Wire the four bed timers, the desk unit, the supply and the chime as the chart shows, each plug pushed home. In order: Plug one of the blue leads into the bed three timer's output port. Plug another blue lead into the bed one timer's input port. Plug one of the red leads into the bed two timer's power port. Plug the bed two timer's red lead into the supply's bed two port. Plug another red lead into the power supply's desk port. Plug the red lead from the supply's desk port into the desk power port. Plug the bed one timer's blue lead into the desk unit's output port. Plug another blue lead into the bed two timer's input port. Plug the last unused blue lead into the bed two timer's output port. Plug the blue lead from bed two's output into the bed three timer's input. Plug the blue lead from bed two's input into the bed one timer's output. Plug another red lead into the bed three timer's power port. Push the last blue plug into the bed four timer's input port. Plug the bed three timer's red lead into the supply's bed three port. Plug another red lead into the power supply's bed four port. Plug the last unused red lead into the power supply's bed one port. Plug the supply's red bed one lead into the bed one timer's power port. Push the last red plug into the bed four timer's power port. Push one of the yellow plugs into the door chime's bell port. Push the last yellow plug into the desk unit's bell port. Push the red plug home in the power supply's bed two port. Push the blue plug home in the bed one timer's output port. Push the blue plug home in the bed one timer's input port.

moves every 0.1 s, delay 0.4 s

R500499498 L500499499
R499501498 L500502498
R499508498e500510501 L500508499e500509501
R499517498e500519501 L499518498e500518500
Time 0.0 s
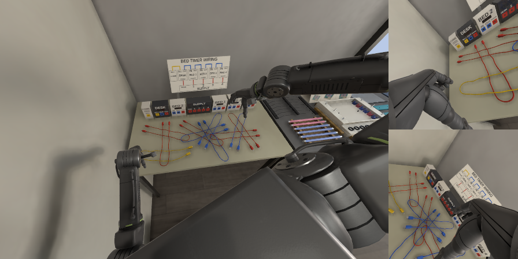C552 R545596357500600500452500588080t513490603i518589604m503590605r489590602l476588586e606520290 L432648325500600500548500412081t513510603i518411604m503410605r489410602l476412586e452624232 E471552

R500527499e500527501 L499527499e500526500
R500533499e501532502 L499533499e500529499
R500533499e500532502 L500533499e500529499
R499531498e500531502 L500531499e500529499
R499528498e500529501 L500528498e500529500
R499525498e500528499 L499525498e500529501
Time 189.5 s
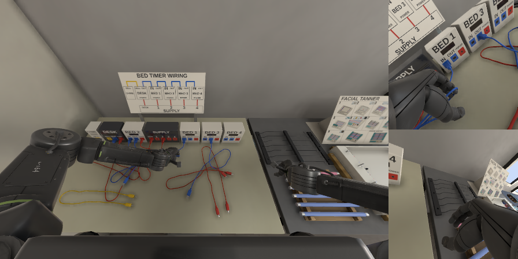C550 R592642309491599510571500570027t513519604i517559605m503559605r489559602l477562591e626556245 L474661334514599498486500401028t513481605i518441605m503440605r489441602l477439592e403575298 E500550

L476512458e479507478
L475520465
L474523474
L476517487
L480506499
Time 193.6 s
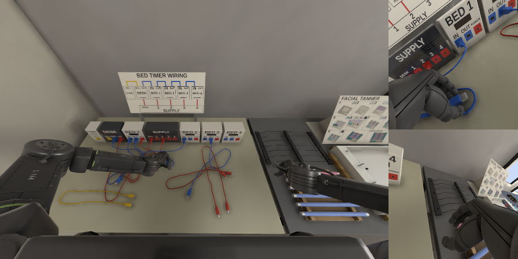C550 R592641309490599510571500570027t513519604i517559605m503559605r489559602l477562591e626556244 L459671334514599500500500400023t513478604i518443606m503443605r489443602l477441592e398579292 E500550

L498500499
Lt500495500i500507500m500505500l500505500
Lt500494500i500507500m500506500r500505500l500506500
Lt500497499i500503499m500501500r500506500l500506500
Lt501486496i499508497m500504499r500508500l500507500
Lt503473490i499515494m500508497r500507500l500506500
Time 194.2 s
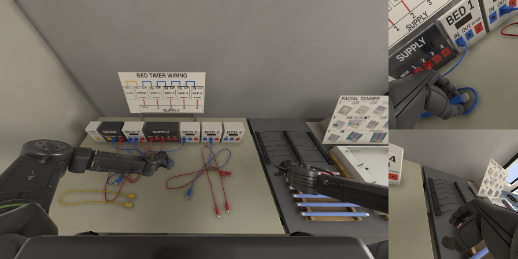C550 R592641309490599510571500570027t513519604i517559605m503559605r489559602l477562591e626556244 L458671334514599500500500400015t513476605i518448606m503447605r489447602l477445592e398579292 E500550

L499499499t504467485i499519492m501510496r501505498
L499496499r501505498
L500492499r501505498
L502486499m500508496r500502499
L506482500r500502499l500501500e500489505
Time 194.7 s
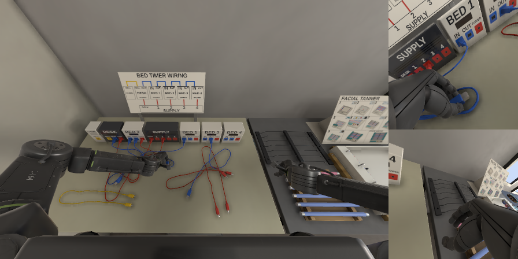C550 R592641309490599510571500570027t513519604i517559605m503559605r489559602l477562591e626556244 L458671334514599500500500400011t513473605i518450606m503449606r489454603l477454592e397579292 E500550

L512480500e504490508
L518482500e508492510
L525486500e514498512
L530490500e519502514
L533495499e523506515
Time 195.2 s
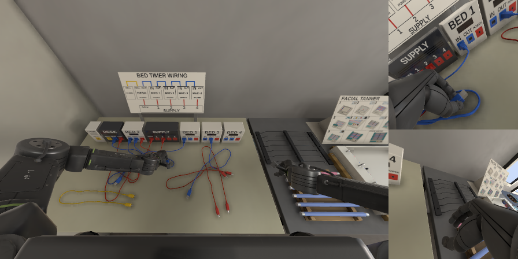C550 R592641309491599510571500570027t513519604i517559605m503559605r489559602l477562591e626556244 L459667334514599500501500400009t515471605i513449606m503450605r490457601l477455592e397577292 E500550

L534499499e526508515
L532501499
L529503500
L521502499
hold
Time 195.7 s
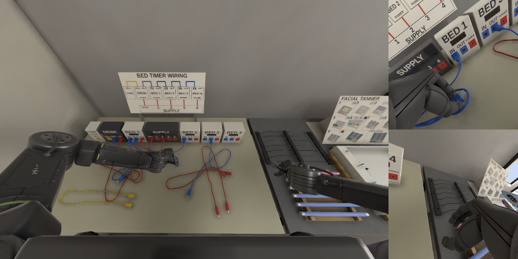C550 R592642309491599510571500570027t513519604i517559605m503559605r489559602l477562591e626556245 L469663334514599500500500400009t515471605i513449606m503450605r489458601l477456592e402576297 E500550

L506500498
hold
hold
hold
hold
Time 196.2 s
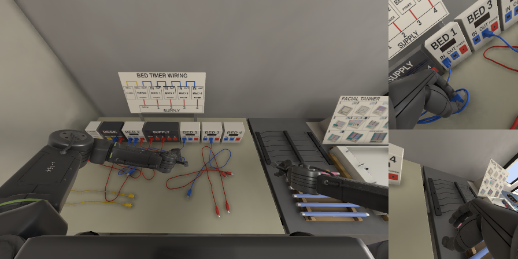C550 R593642308491599510571500570027t513519604i517559605m503559605r489559602l477562591e626556244 L478664334514599500500500400009t514471604i513449606m503450605r489457601l477456592e409579300 E500550

L498499500501497493500
L497498500501493487500
L495497502502485481500
L494497503503478479500e485517481
L494498506504471482500e493520483
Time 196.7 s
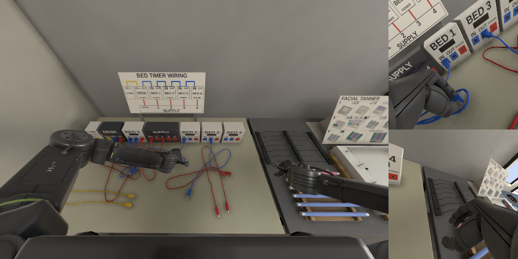C550 R592642308491599510571500570027t513519604i517559605m503559605r489559602l477562591e626556244 L478664335514599500500500400009t515471604i513449606m503450605r489457601l477456592e410579300 E500550

L494498509504467486500e503521489
L494499513503465492500e513521495
L494500514501465498500e520519501
L495501514500470502500e524515505
L496502511498476504500e523511507
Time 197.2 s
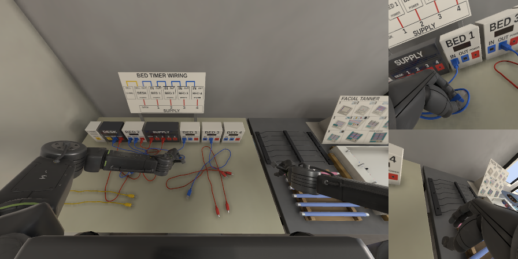C550 R593641309491599510571500570027t513519604i517559605m503559605r489559602l477562591e626556244 L478663337536593509525500403009t515471604i513449606m503450605r489457601l477456592e404584295 E500550

L497502506498485503500
L498501503499492502500
hold
hold
L499499499
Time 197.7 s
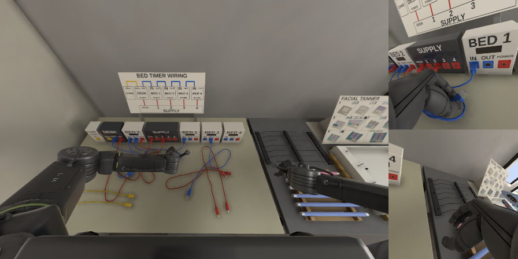C550 R592642309490599510571500570027t513519604i517559605m503559605r489559602l477562591e626556245 L475663342531592524561500421009t515471604i513449606m503450605r489457601l477456592e410590294 E500550

hold
L500499499
L502498499500503499500
L505498499501506499500
L510497499502511498500
L515497499502515498500
L520497499501516498500
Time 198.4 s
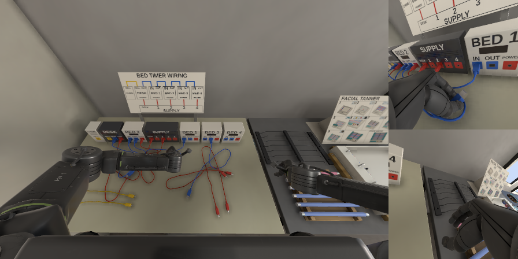C550 R592642309490599510571500570027t513519604i517559605m503559605r489559602l477562591e626556244 L475663343528593524565500424009t515471604i513449606m503450605r489457601l477456592e412591295 E500550

L522497498500517499500e505494506
L523498498500515500500e508494508
L522498498500514501500
L519499499499510502500
L516499499499507502500
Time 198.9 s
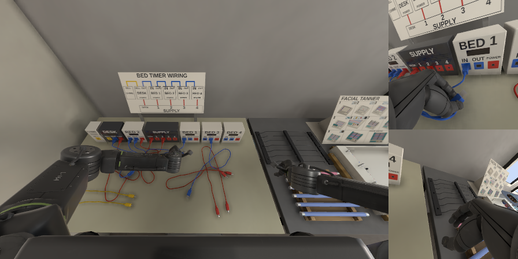C550 R592642309490599510571500570027t513519604i517559605m503559605r489559602l477562591e626556244 L481663343534592521552500414009t515471604i513449606m503450605r489457601l477456592e412590295 E500550

L510499499
hold
L502499499500501500500
L500499499
hold
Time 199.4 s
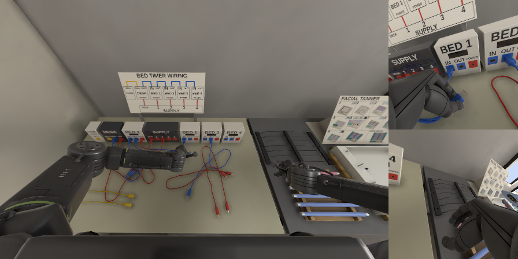C550 R592642309490599510571500570027t513519604i517559605m503559605r489559602l477562591e626556245 L489663342535593514538500407009t515471604i513449606m503450605r489457601l477456592e416589298 E500550

hold
L503499499499502502500
L508499500498504504500
L516499500498508506500
L523499500498512508500
L529499499497514509500e528492515
L532499500497515511500
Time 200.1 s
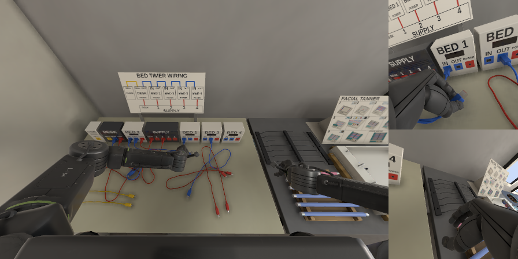C550 R592642309490599510571500570027t513519604i517559605m503559605r489559602l477562591e626556245 L490662342534593513536500407009t515471604i513449606m503450605r489457601l477456592e417589299 E500550

L533498500497514511500
L532498500498512510500
L528498499499509509500
L522499498499506507500
L514499498
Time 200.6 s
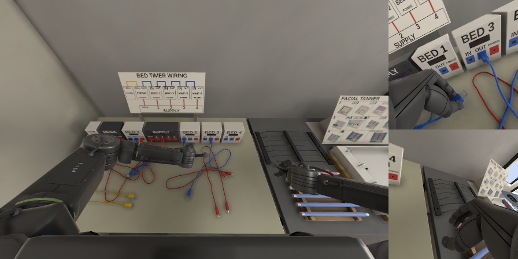C550 R592642308491599510571500570027t513519604i517559605m503559605r489559602l477562591e626556244 L500662342524597505520500402009t515471604i513449606m503450605r489457601l477456592e425587303 E500550

L507499499
hold
hold
hold
hold
